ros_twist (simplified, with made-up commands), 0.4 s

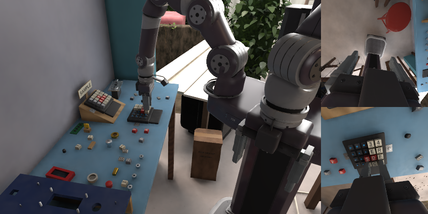R 104 -529 51, 0 0 -100, -84 -54 -1, 28. L 331 56 250, 0 0 -100, 0 -100 0, 94. Base. Camera 690 123 585, -61 -59 -53, -69 72 -1

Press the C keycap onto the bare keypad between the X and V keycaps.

right_twist: {linear: {x: -0.002, y: -0.001, z: -0.004}, angular: {x: 0.00, y: 0.00, z: 0.00}}
right_gripper: {position: 0.012}
left_twist: {linear: {x: 0.000, y: 0.000, z: 0.000}, angular: {x: 0.00, y: 0.00, z: 0.00}}
left_gripper: {position: 0.094}
cmd_vel: {linear: {x: 0.000, y: 0.000}, angular: {z: 0.000}}
